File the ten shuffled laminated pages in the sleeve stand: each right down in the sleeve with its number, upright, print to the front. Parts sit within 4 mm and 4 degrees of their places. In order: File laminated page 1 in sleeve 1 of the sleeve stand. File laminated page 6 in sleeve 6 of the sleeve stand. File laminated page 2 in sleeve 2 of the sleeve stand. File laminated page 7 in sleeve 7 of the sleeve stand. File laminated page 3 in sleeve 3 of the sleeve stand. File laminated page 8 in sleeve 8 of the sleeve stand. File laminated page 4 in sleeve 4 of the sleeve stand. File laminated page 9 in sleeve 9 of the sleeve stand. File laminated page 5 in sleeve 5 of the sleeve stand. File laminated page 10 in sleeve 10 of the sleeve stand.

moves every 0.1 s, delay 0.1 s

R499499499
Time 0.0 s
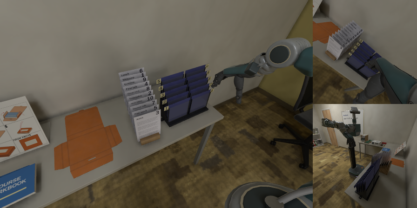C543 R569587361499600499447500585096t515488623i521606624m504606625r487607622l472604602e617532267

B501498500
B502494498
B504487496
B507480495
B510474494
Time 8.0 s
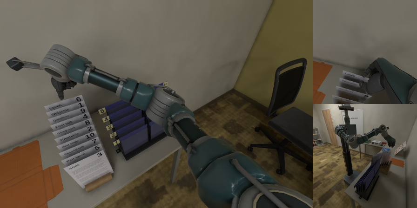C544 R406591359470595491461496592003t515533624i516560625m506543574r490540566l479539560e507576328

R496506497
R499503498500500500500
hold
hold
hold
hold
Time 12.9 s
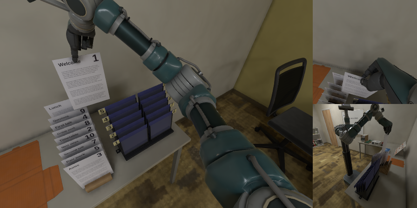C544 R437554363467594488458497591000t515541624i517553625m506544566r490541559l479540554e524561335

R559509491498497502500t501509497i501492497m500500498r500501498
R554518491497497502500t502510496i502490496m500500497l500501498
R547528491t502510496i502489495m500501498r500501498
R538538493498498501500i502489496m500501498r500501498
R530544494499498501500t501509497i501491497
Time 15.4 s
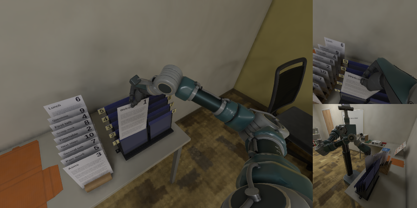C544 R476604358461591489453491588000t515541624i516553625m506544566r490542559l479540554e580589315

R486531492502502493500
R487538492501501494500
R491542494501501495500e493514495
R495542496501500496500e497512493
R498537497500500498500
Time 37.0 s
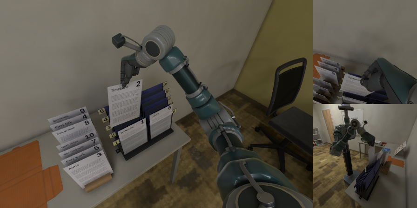C544 R471578362465592484454498589000t515540624i517551625m507545563r490543556l478542551e553593325

R499515497500501496500
R499517498501500499500
R500513498504500502500
R501508498507500504500e516509490
R502508498506500504500
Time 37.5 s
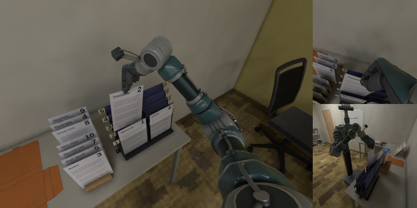C544 R471586362465593489454493589000t515540624i517551625m507545563r490543556l478542551e557597322

R503511499
R504513502
R505515504
R499519500501501497500
R491524494502502494500t503511497
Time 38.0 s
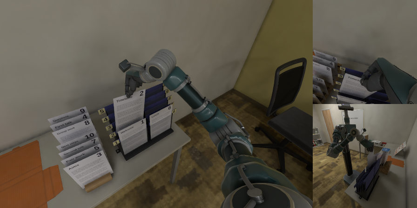C544 R472594363465593491455491589000t515540624i517551625m507545563r490543556l478542551e561600318

R485531492502502493500
R486538493501501494500
R491542494501500495500
R495542495501500497500
R498536497
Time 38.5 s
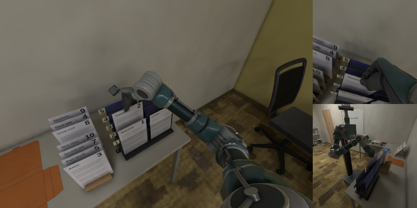C544 R468612360474596494455494589000t515540624i517551625m507545563r490543556l478542551e560606315

R499528498500500499500
R499519498
R499511499
hold
hold
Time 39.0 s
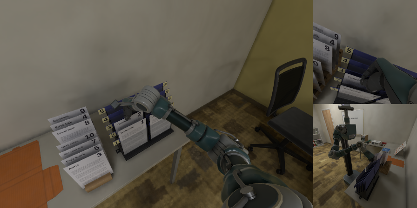C544 R467624360475597494455494589000t515540624i517551625m507545563r490543556l478542551e561610310

hold
R500500498t501505498i501494498
Rt501500500i500499500
Rt500499500i500501500
R499500499t500499500i500501500
Rt500498500i499504501
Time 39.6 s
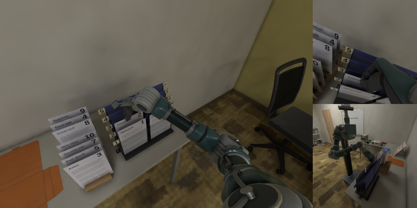C544 R467625360475597494455494589000t515538625i517551626m507545563r490543556l478542551e561610310

Rt500498500i499505500
Rt500494499i498511499m500499504r500499504l500499503
Rt500496499i499508499m500499506
Rt500498500i499506500m500499504r500498507l501498506
R500499498m500498505r500500504l500499504
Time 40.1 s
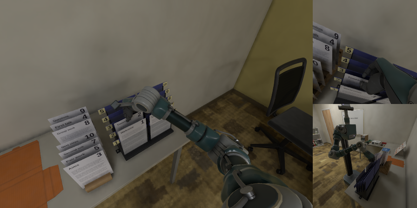C544 R467625360475597494455494589004t515533624i516560625m507544567r490542559l478541553e561610310

R500497498m500498504r500501503l500500503
R500494498i500499500r500500502l500500502
R498485498m500500502
R493479493500501501500
R478477482499502501500m500501502r500499501l501500501
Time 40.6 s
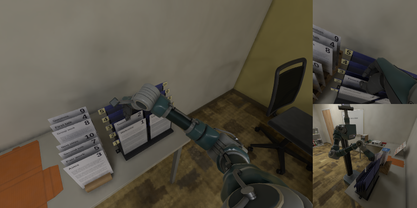C544 R466619359474596494456494590003t515533625i516560625m507542572r490541564l478540558e559609312

R464480470499502501500
R453486462499502501500r500499501
R448493458499502501500m499501501r500500501l500499501
R448495457499501502500r500500501
R451496459499501502500e453504496
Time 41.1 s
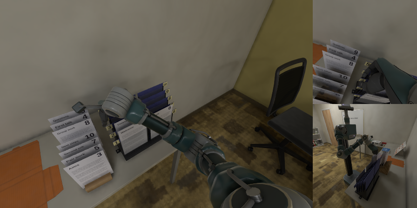C544 R445613342472596493459495591004t515533625i516560625m506543574r490540566l479539559e541612313

R456498463499502501500e457502495
R462501468499502501500
R471505475
R481509483
R491509491500500501500
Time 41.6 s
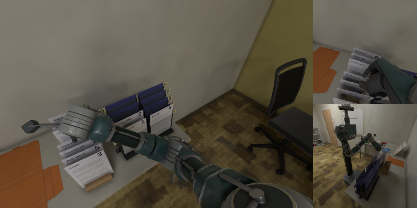C543 R424614325470595492461496592004t515533625i516560625m506544574r490540566l478539560e519614309

R497506496
R499503498
hold
hold
R500509498
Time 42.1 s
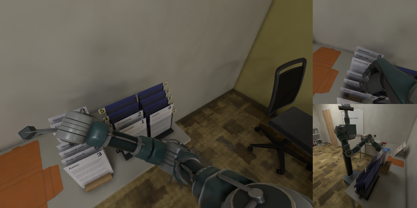C543 R423616324469595492462495592004t515533625i516560625m506544574r490540566l478539560e519615307

R500518498500499499500
R501521498
R500519499
R500516498
R500513498
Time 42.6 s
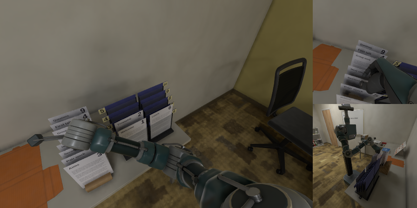C543 R423625324470595491461496592004t515533625i516560625m506544574r490540566l478539560e522618305

R500508498
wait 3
Ri500501501
Rt500504500i500498501
Rt500506500i500495500
Rt500506500i501493500
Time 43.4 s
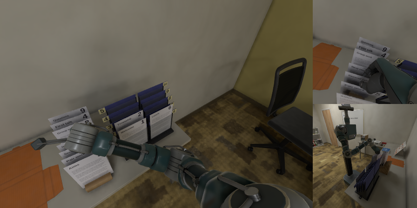C543 R424628324470595491461496592002t515535625i516560626m506544574r490540566l478539560e523620304

Rt500506499i501493499
R500498499t500503499
R500495499t500506498i501493498m500500499r500500499l501501499
R499490498t501510497i502490497m500500497r500500497l501500497
R499481498t501512496i502488495l501500497e495492508
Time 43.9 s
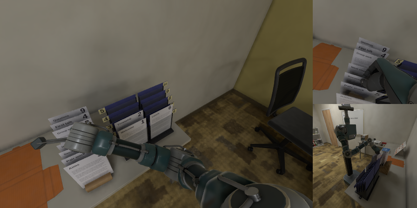C543 R424627324470595491461496592000t515540624i516553626m506544574r490540566l479539560e523619304

R499472498m500500497r500500497l501500497
R499461499m501500497r500500497l501500497e489480519
R499453499t502512496i502489496m501500497e487472525
R500445499m500500497r500500497l500500498e485466527
R502442499e485461527
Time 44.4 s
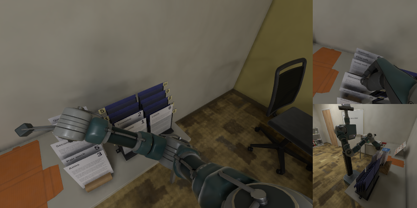C543 R423607324470595491461496592000t515542624i517553626m507544569r490540561l479539555e516607315

R506440502i502488495m500500497r500501497l500501498e487460524
R511439506500499500500e495456526
R517439511m500500497r500501498l500501498e508448530
R524440516e523439532
R531443520499500501500e537438528
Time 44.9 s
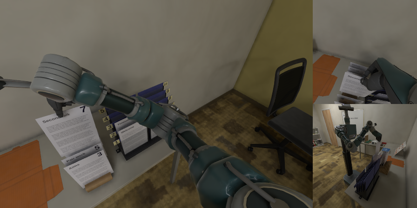C544 R430575329470595492460495592000t515542624i516552625m506544565r490541557l479540552e517580330

R536448524499499501500t502511496i502488496m500501498r500501499l500501499e550440522
R542458529499499501500e554456513
R546468532499499501500e548479504
R548481534499498501500r499501499l500501500e546497499
R548492535499498501500e546505496
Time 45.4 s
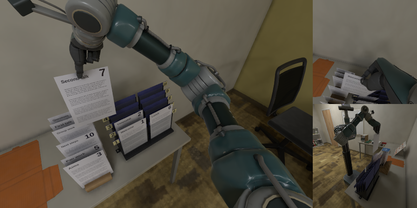C544 R449553343468594490459496591000t515542624i516552626m506545563r490542556l478541551e537561336

R549498535499498501500e545508493
R549498536499499501500e545507490
R549500535499499501500
R548501535500499501500
R547504534500499501500
